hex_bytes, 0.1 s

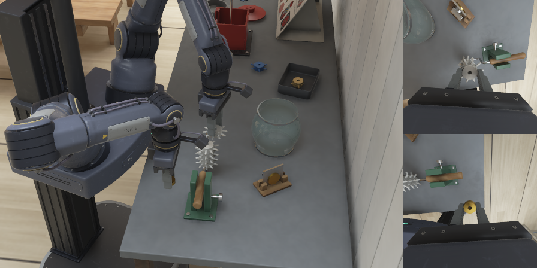R -90 1034 1006, 0 100 0, -14 0 -99, 27. L 29 1038 1211, 0 100 -1, -41 0 -91, 36. Base. Camera 1250, -1 66 75, 100 1 0

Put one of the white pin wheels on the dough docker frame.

7FD7FA7FD800800800DFA7B17E5826800800800D12800800800
